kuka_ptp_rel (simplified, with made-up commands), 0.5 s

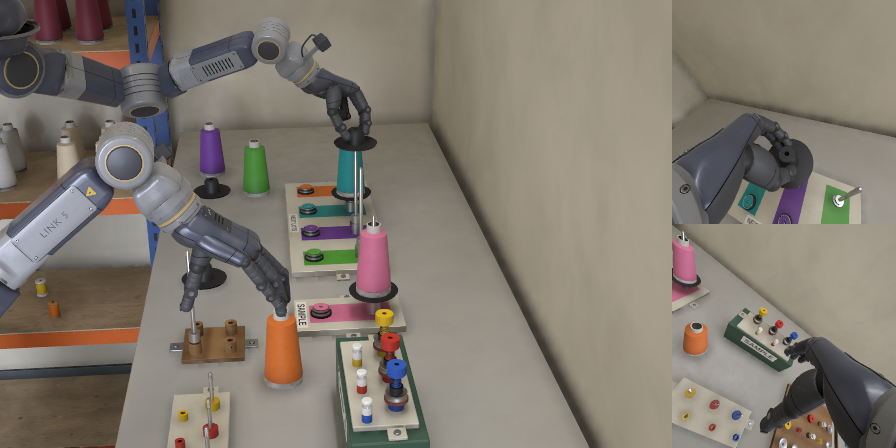R joints 74 65 -52 100 61 -92 7, 478 -405 1087, 0 0 -100, 100 -1 0, 96, tips 15 -12 123, 21 106 124, 4 106 125, -13 107 122, -28 104 102. L joints 40 70 -57 70 39 -72 67, 697 291 1064, 28 -35 -90, -76 -64 1, 26, tips 14 -26 124, 24 -67 125, 6 -68 125, -10 -43 56, -22 -42 51. Torso joints 620. Base. Camera 530 -1515 1693, 6 91 -41, 100 -8 -1

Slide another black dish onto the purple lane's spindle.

L: PTP_REL {A1 0.31, A2 -4.40, A3 -1.31, A4 -0.33, A5 -2.98, A6 3.76, A7 0.15}
L: GRIP(10.2)
L: SET_thumb({thumb_x 1.3, thumb_y -0.3, thumb_z 0.3})
